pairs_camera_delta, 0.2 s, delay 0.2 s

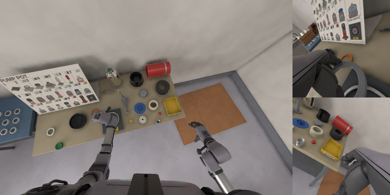R 341 253 708, 0 34 94, -13 -93 34, 96, tips 15 -12 123, 26 105 124, 5 106 125, -16 106 122, -40 102 103. L -393 166 864, -3 34 94, 97 24 -6, 96, tips 15 20 119, 26 -108 124, 5 -109 124, -16 -104 122, -39 -100 104. Base. Camera 924, 0 -35 -94

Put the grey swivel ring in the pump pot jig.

R: position x=+0 y=+0 z=+0 | L: position x=+10 y=+2 z=-3 rotation rx=-0.1 ry=+3.5 rz=+9.5 thumb thumb_x=+0 thumb_y=-7 thumb_z=+2 index index_x=+0 index_y=+6 index_z=+1 middle middle_x=+0 middle_y=+4 middle_z=+0 ring ring_x=+0 ring_y=+3 ring_z=+1 little little_x=+0 little_y=-1 little_z=+0 | base forward=+0 left=+0 turn_left=+0.0
